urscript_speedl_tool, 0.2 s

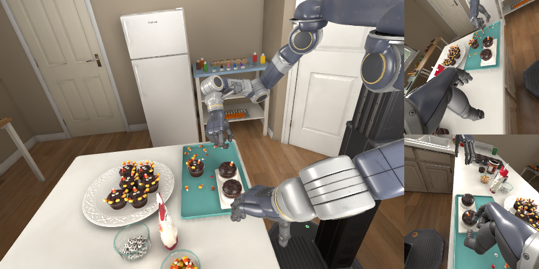R 57 466 680, 37 92 -11, -38 4 -92, 9, tips 18 30 106, 17 64 108, 7 43 74, -10 40 66, -21 39 60. L 93 427 307, 1 100 1, 62 0 -79, 83, tips 15 2 124, 21 -96 125, 4 -96 126, -13 -96 121, -27 -95 107. Base. Camera 575, -5 52 86, 100 10 0

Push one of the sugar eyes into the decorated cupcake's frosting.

speedl(in_tool([-0.097, -0.150, -0.011, -0.38, -0.44, 1.02]), a=5) # right
rq_move(231) # right
set_thumb([0.000, 0.000, 0.000]) # right
set_index([0.000, 0.000, 0.000]) # right
set_middle([0.000, 0.000, 0.000]) # right
set_ring([0.000, 0.000, 0.000]) # right
set_little([0.000, 0.000, 0.000]) # right
speedl(in_tool([0.002, -0.001, -0.001, 0.00, 0.00, 0.00]), a=5) # left
rq_move(35) # left
set_thumb([0.000, 0.000, 0.000]) # left
set_index([0.000, 0.000, 0.000]) # left
set_middle([0.000, 0.000, 0.000]) # left
set_ring([0.000, 0.000, 0.000]) # left
set_little([0.000, 0.000, 0.000]) # left
set_base([0.000, 0.000, 0.00])
